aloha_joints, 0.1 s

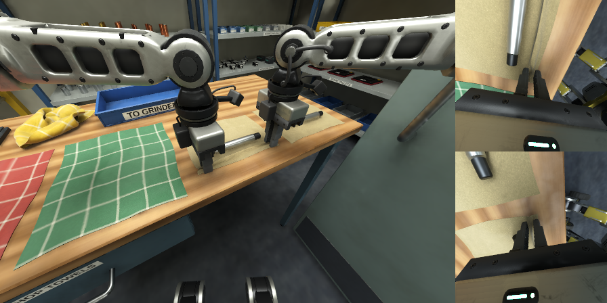R joints 114 36 -107 101 -71 84 -53, 437 -137 863, 0 0 -100, -91 -41 0, 12. L joints 109 23 -95 110 107 -86 20, 357 34 863, 1 0 -100, -91 -40 0, 12. Torso joints 241. Base. Head -3 43. Camera 122 -4 1120, 73 -4 -68, -5 -100 0
[1.898, 0.401, -1.658, 1.927, 1.863, -1.504, 0.348, 0.11, 1.995, 0.624, -1.869, 1.762, -1.240, 1.469, -0.922, 0.11, 0.241, 0.000, 0.000, 0.000, -0.050, 0.751]

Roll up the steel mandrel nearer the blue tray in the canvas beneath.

[1.894, 0.400, -1.665, 1.921, 1.856, -1.507, 0.342, 0.08, 1.987, 0.617, -1.872, 1.752, -1.246, 1.463, -0.925, 0.08, 0.241, 0.000, 0.000, 0.000, -0.047, 0.751]
